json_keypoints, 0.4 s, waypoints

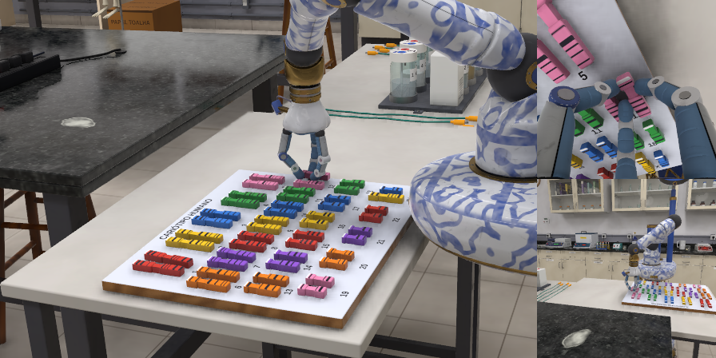R 467 -78 892, 0 -1 -100, -86 -51 1, 18, tips 0 -17 146, 16 9 146, -15 8 145. Base. Camera -136 1454 1506, 38 -85 -35, -92 -39 -5
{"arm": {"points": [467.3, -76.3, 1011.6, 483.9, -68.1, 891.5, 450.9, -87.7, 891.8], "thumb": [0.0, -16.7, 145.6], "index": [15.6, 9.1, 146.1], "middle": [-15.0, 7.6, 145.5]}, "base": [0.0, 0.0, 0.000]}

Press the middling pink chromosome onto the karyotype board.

{"arm": {"points": [467.0, -76.3, 1005.5, 477.1, -72.1, 885.4, 457.3, -83.9, 885.6], "thumb": [0.0, -15.3, 144.8], "index": [11.7, 6.8, 144.7], "middle": [-12.5, 6.7, 144.4]}, "base": [0.0, -0.1, 0.000]}
